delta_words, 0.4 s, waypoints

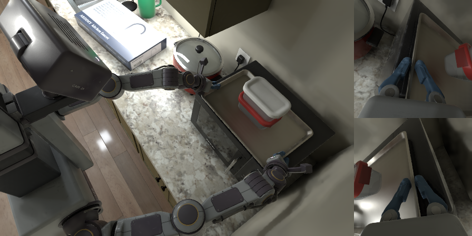R 411 744 268, 58 52 62, 53 34 -78, 8. L 195 745 586, 79 53 31, 53 -34 -77, 8. Base. Camera 1946, 4 87 49, 100 -4 0

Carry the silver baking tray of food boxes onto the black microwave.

R right 1 down 2 tipaway 0 close 8 L right 1 down 3 away 1 close 8 B500500500
